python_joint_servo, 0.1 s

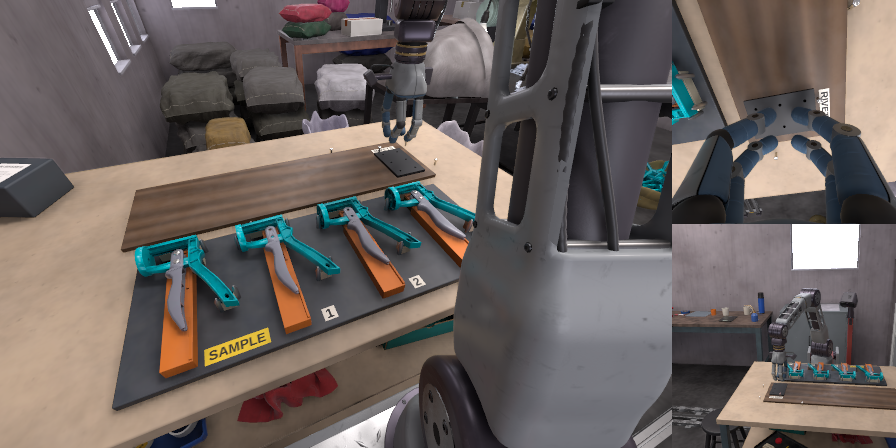R joints 21 22 90 0 68 -12, 843 -200 88, 0 0 -100, 99 -16 0, 16, tips 18 -16 147, 18 16 147, -18 16 146, -18 -16 146. Torso joints 221. Base. Head -22 42. Camera 327 159 359, 69 -27 -68, -37 -93 0
arm.servo_j([0.365, 0.382, 1.566, -0.002, 1.194, -0.208])
arm.gripper.move(0.016)
arm.move_thumb(0.018, -0.016, 0.147)
arm.move_index(0.018, 0.016, 0.147)
arm.move_middle(-0.018, 0.016, 0.146)
arm.move_ring(-0.018, -0.016, 0.146)
torso.move(0.221)
base.move(0.000, 0.000, 0.000)
head.move(-0.377, 0.742)

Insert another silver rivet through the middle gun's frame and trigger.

arm.servo_j([0.354, 0.490, 1.424, -0.001, 1.218, -0.311])
